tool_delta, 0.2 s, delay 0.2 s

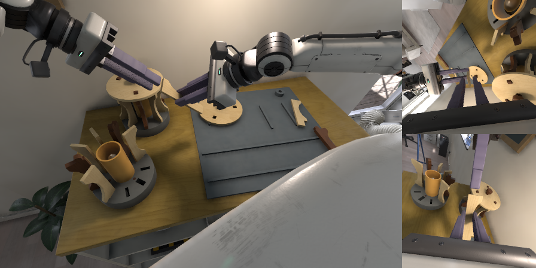R -55 327 407, -74 61 29, 8 -35 93, 21. L -123 267 393, 67 71 21, -73 61 29, 23. Base. Head -32 50. Camera 533, 0 77 64, 100 0 0

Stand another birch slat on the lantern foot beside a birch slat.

R500500500500500500479 L500500506 B500500500
